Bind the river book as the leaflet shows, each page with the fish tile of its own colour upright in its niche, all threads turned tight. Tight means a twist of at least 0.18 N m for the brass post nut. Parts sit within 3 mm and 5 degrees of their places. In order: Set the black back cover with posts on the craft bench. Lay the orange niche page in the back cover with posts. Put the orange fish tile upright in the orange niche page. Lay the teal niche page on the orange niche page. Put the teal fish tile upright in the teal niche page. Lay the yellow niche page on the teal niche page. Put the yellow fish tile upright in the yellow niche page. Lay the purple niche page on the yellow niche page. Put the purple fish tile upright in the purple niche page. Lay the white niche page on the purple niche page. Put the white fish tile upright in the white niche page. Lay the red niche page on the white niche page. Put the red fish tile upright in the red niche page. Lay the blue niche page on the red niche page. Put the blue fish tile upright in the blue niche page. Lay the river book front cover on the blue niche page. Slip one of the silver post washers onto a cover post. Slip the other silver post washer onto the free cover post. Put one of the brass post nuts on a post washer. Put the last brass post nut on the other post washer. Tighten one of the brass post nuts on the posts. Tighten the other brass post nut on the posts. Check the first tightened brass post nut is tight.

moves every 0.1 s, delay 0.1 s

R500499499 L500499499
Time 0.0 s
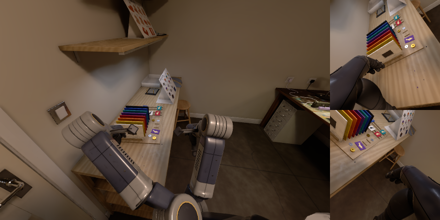C535 R529610340500600500488500599096t515488623i521606624m504606625r487607622l472604602e521625280 L453602328500600500512500401096t515512623i521394624m504394625r487393622l472396602e507593269

B501497500
B504491500
L501500499 B508481500
B512472500
B516463499
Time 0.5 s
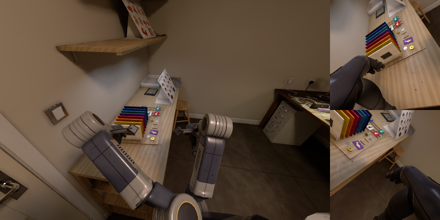C535 R530610340500600500488500599096t515488623i521606624m504606625r487607622l472604602e522625281 L453602329500600500512500401096t515512623i521394624m504394625r487393622l472396602e508593270

B519456499
B522450499
B524446499
B525442499
B526439500
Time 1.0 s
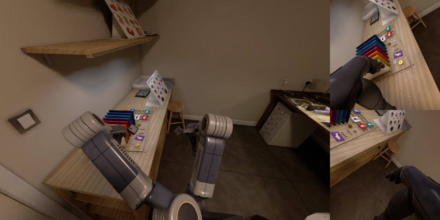C535 R529610340500600500489500599096t515488623i521606624m504606625r487607622l472604602e521625281 L453602329500600500512500401096t515512623i521394624m504394625r487393622l472396602e507593269

B526438500
B526439499
B525442499
B523446499
B521451499
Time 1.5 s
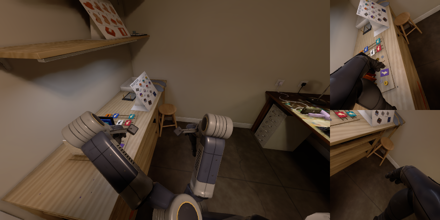C535 R529610340500600500488500599096t515488623i521606624m504606625r487607622l472604602e520625280 L453602328500600500512500401096t515512623i521394624m504394625r487393622l472396602e506593269

B519457500
B516464500
B512472500
B508481499
B504491500
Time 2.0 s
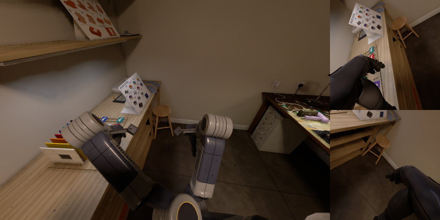C535 R529610339500600499488500599096t515488623i521606624m504606625r487607622l472604602e519625280 L452602328499600499512500401096t515512623i521394624m504394625r487393622l472396602e505593269

hold
hold
hold
hold
R502501500
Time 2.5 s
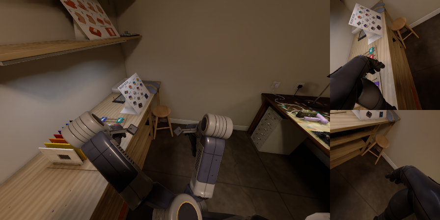C535 R529610340500600500488500599096t515488623i521606624m504606625r487607622l472604602e521625281 L453602328500600500512500401096t515512623i521394624m504394625r487393622l472396602e507593270

hold
hold
hold
hold
L498501500
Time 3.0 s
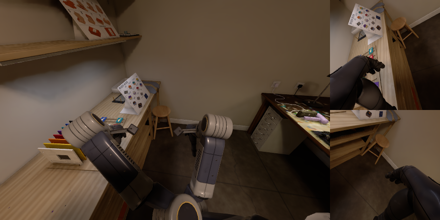C535 R529610340500600500488500599096t515488623i521606624m504606625r487607622l472604602e521625280 L453602328500600500512500401096t515512623i521394624m504394625r487393622l472396602e507593269

L496503503500502499500
L491507506501504497500e490503514
L485510508502505496500e484506519
L480512509503506495500e480507522
L475513510504507494500e475507526
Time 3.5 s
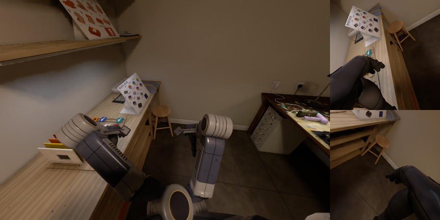C535 R529610340500600500488500599096t515488623i521606624m504606625r487607622l472604602e521625280 L447606332505600502504502400096t515512623i521394624m504394625r487393622l472396602e500595277

L469514510507508494500e471508527
L464513509510508494500e465508527
L460511505512507494500e461509526
L456509501515506495500e458510523
L453506498518504497500e457510519
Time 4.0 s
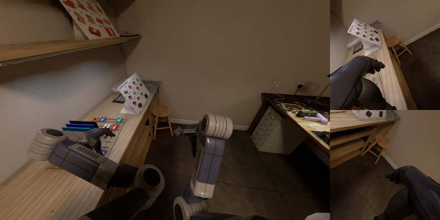C535 R529610340500600500488500599096t515488623i521606624m504606625r487607622l472604602e521625280 L427613337517597519491521403096t515512623i521394624m504394625r487393622l472396602e481600291

L451503493519502498500e457508516
L452500488520500500500e458508512
L456498486519499503500
L461497484517498504500
L467497483515497504500
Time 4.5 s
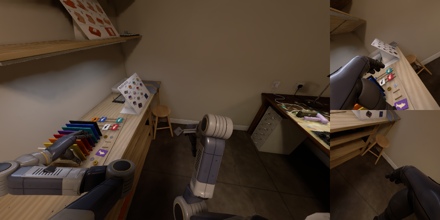C535 R529610340500600500488500599096t515488623i521606624m504606625r487607622l472604602e521625280 L402613333515584552489553416096t515512623i521394624m504394625r487393622l472396602e459603297

L474497485512497504500
L482497488508498504500
L491498493505499502500
hold
hold
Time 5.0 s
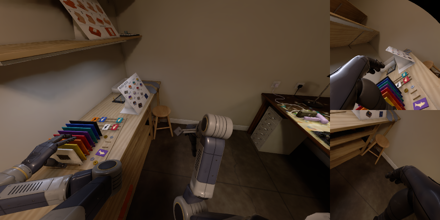C535 R529610340500600500488500599096t515488623i521606624m504606625r487607622l472604602e521625280 L393612328510577564489564424096t515512623i521394624m504394625r487393622l472396602e452605297

L501499499
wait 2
R501498500501500500500
R501494503503500500500
R501488506505500501500e504498507
R502482509507500501500e508497511
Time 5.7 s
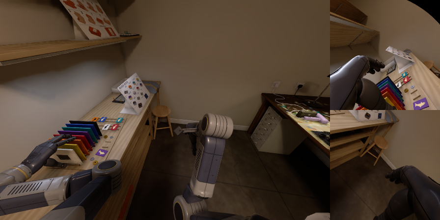C535 R529608341500600504489496599096t515488623i521606624m504606625r487607622l472604602e522625282 L393612328510577563489564424096t515512623i521394624m504394625r487393622l472396602e451605297

R503477512510500501500e509496513
R503472514512499501500e511495516
R503466514514499500500e515493518
R504461514516499500500e518492520
R504458514517498499500e522491521
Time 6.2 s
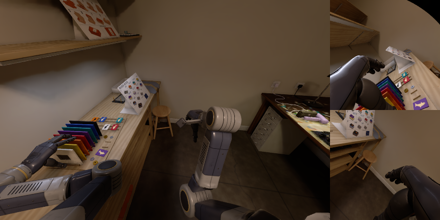C535 R531591350499596527487473595096t515488623i521606624m504606625r487607622l472604602e529621291 L393612328510577563489564424096t515512623i521394624m504394625r487393622l472396602e451605297

R504455512518498498500e527490521
R504454510519498497500e531489520
R503455507519497495500e535488520
R501458504518496494500e540487518
R499462501516495493500e544485515
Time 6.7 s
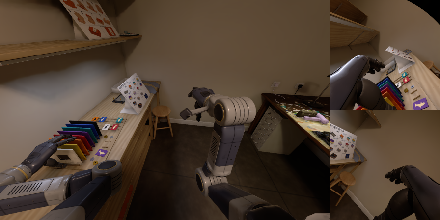C535 R532566357504581558479444580096t515488623i521606624m504606625r487607622l472604602e547614303 L393612328510577563489564424096t515512623i521394624m504394625r487393622l472396602e451604297

R497468498514494492500e547483511
R496475496513494492500e550483506
R495483495510495493500e552481502
R494491494507495494500e553479497
R494499492504495497500e553477492
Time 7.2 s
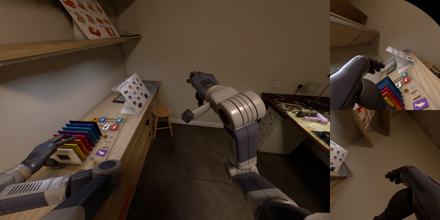C535 R529554356508566575463433564096t515488623i521606624m504606625r487607622l472604602e574603306 L393612328510577563489564424096t515512623i521394624m504394625r487393622l472396602e451605297

R495507491500496500500e553476488
R497515491497497502500e551474483
R500523490494498503500e548474478
R504529489491499505500e545475473
R508534489488501506500e539475471
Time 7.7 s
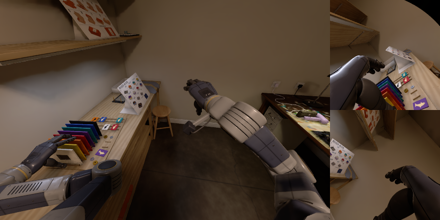C535 R528564351503571570462436567096t515488623i521606624m504606625r487607622l472604602e601588296 L393612328510577563489564424096t515512623i521394624m504394625r487393622l472396602e451604297

R512537488486503506500e535476470
R514538487485504506500e530478470
R516537487486506506500e525479471
R517534487486507506500e520480473
R516531486487507506500e514482476
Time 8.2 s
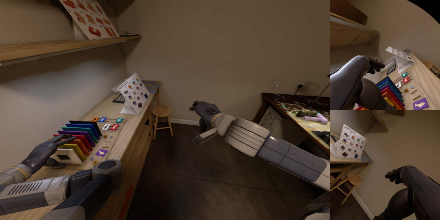C535 R536585344499587549476453585096t515488623i521606624m504606625r487607622l472604602e617576280 L393612328510577563489564424096t515512623i521394624m504394625r487393622l472396602e451604298

R515526486489507505500e511484479
R513521488491506504500e509487482
R509515491493505504500e505491488
R506510493495504503500e504494492
R503505496
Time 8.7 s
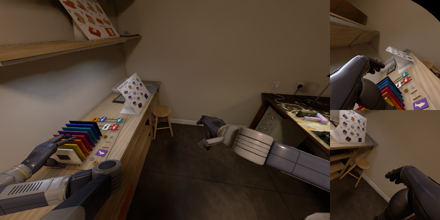C535 R542596339496594534489465593096t515488623i521606624m504606625r487607622l472604602e621570271 L393612328510577563489564424096t515512623i521394624m504394625r487393622l472396602e451605298

hold
R500499499
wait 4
R500499498
hold
hold
R499499499
Li499500500m500504500
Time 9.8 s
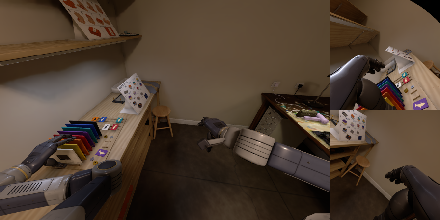C535 R543597338496594534489466593096t515488623i521606624m504606625r487607622l472604602e622570271 L393612328510577563489564424096t515512623i521394624m504394625r487393622l472396602e451605298

Li498500500m500524497r500516501l500505502
Li496500500m501551480r500544493l502529507
Li495500500m502555456r502563465l506558492
R500499498 Lm502535456r503549448l507559464
Lm501513472r502521456l505534455
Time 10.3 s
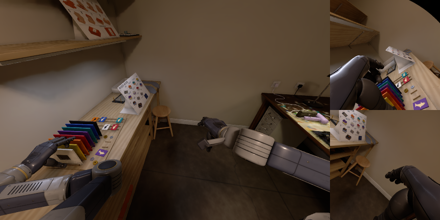C535 R542597338496594534489466593096t515488623i521606624m504606625r487607622l472604602e622570271 L393612328510577563489564424074t515512623i516395624m505451595r488450602l475441604e451604298

Lr501504480l501508465
Lm500501495l500500488
Lt500498501i500502501r500500496l500500495e500504497
L497499497497503502500t500490501i500511501m500500497e492519488
L495499493494507504500t500488501i500512501r500499496e479536474
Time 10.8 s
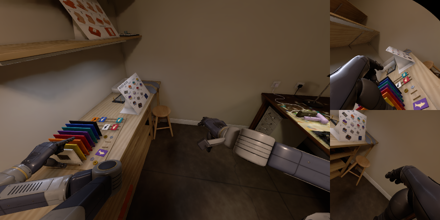C535 R542597338496594534489466593096t515488623i521606624m504606625r487607622l472604602e622570270 L393612328509577563488564424070t515511623i515398625m506456575r490460569l478461561e449608295

L495500491493509505500t500487501i500512500e471542465
L496500492493509504500i500510500e468536463
L496500492492509504500i500511500e466528465
L496501492492509504500t500497498i500511500e465520467
L497501492493510504500t500492499i500511500e465514469
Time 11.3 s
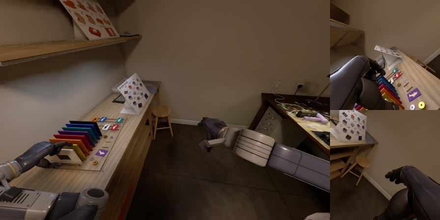C535 R542597338496594534489466593096t515488623i521606624m504606625r487607622l472604602e622570270 L391612324511587548470549418045t515497625i515418626m506456574r490460566l478461560e432626276

L497500492493510504500t500490500i500505500e465508470
L496500492493509505500t500489500i500505500e466504472
L496500492493509505500t500489500i500504500e467500474
L497500493492510504500t500499500i500502500e468496477
L497500493492510504500t501492499i501513498m500500499r500500499l501500498e469493478
